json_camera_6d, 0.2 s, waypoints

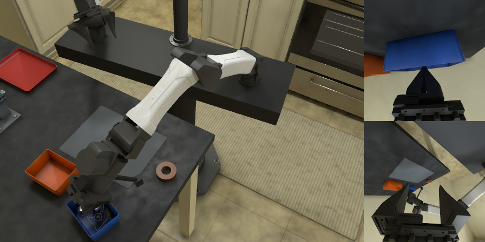R -247 -259 1051, 33 90 28, 95 -32 -8, 75. L -245 238 867, -61 77 20, 60 61 -52, 0. Camera 876, 0 -61 -79
{"right": {"position": [-0.247, -0.259, 1.051], "rotation": [-0.012, -0.293, 0.956, 0.945, -0.315, -0.085], "gripper": 0.075}, "left": {"position": [-0.245, 0.238, 0.867], "rotation": [0.522, 0.192, 0.831, 0.599, 0.612, -0.517], "gripper": 0.000}}

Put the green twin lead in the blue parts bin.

{"right": {"position": [-0.247, -0.259, 1.052], "rotation": [-0.013, -0.294, 0.956, 0.945, -0.316, -0.084], "gripper": 0.075}, "left": {"position": [-0.245, 0.240, 0.869], "rotation": [0.522, 0.192, 0.831, 0.599, 0.612, -0.517], "gripper": 0.013}}
